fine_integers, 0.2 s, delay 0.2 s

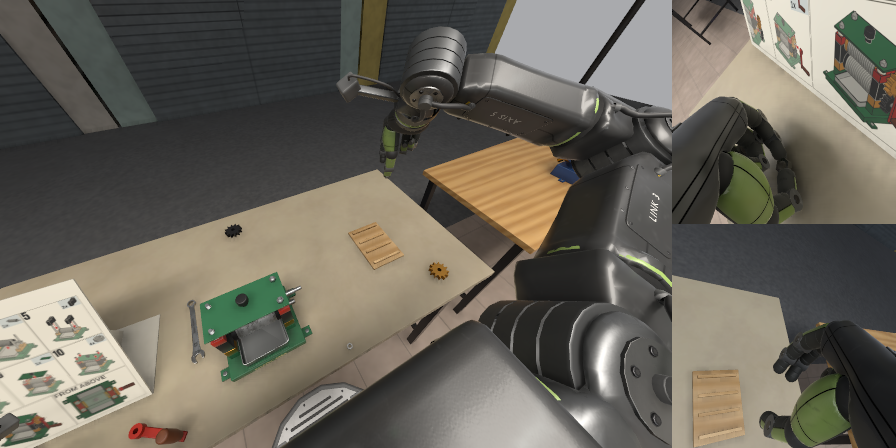R 414 -333 1156, 1 0 -100, 82 -57 1, 38, tips 15 21 124, 23 74 125, 6 73 125, -10 40 66, -21 39 59. L 278 510 800, 1 -1 -100, -32 -95 0, 2, tips 18 -34 106, 19 -59 107, 7 -43 71, -10 -40 62, -21 -39 57. Base. Head -28 47. Camera 92 -37 1423, 60 -32 -73, -47 -88 0
41414,-33347,115607,27846,14527,173,3801,1525,2062,12443,2336,7378,12506,625,7347,12519,-962,4012,6624,-2102,3950,5925,27819,50956,80007,30946,-5124,110,194,1814,-3397,10557,1869,-5854,10684,667,-4330,7057,-951,-4041,6250,-2069,-3905,5650,0,0,0,-4879,8204

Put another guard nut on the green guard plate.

41371,-33373,115625,27843,14525,181,3785,1513,2074,12443,2332,7365,12503,619,7397,12522,-962,4017,6583,-2081,3951,5938,27851,50905,82655,30938,-5110,104,0,1763,-3649,10484,1869,-5454,10584,671,-4336,6548,-948,-4039,5850,-2077,-4008,5371,-4,12,1,-4881,8203
